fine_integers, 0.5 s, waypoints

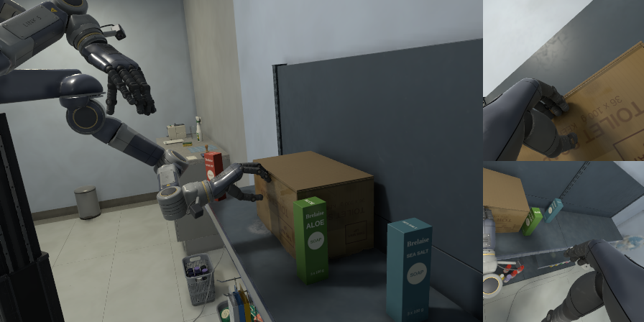R 423 65 399, 0 0 -100, 100 0 0, 96, tips 15 -12 123, 21 106 124, 4 106 125, -13 107 122, -28 104 102. L 590 319 152, 62 63 -47, -33 -33 -88, 36, tips 15 -21 124, 21 -72 125, 4 -72 125, -12 -73 122, -28 -75 109. Camera 984 -444 444, -49 84 -24, 87 49 -9
42308,6549,39876,-22204,-22223,37,9600,1492,-1201,12307,2112,10563,12425,393,10631,12533,-1256,10666,12163,-2816,10434,10224,59034,31858,15184,-19340,8005,-4796,3587,1479,-2140,12438,2096,-7218,12486,412,-7236,12509,-1245,-7286,12165,-2757,-7511,10920

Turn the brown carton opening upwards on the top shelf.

42362,6579,39858,-22205,-22224,24,9600,1492,-1200,12307,2112,10562,12425,393,10631,12533,-1256,10666,12164,-2816,10434,10224,59993,32876,15126,-19349,7993,-4795,3612,1461,-2160,12443,2094,-7265,12498,412,-7234,12513,-1248,-7237,12165,-2752,-7559,10948
